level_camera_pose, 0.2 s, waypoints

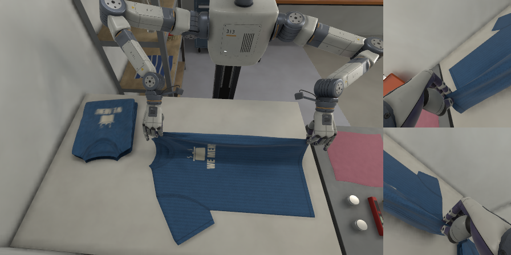R -154 704 421, -1 99 -14, -7 -14 -99, 0, tips 16 32 123, 21 47 125, 3 47 125, -12 47 122, -28 85 110. L 469 703 373, -1 99 -14, 8 14 99, 0, tips 16 -32 123, 21 -47 125, 4 -44 124, -12 -46 122, -28 -86 110. Base. Camera 1641, -2 84 54, 100 2 0
R462676355499599486493486401000t500500500i500500500m500500500r500500500l500500500 L617676343499599486508514599000t500500500i500500500m500500500r500500500l500500500 B500500500

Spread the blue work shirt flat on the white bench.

R462680360499599484493484402000t504537481i497478489m503489494 L618680348499599484508516598000t504465483i497521489m502508495l500499500
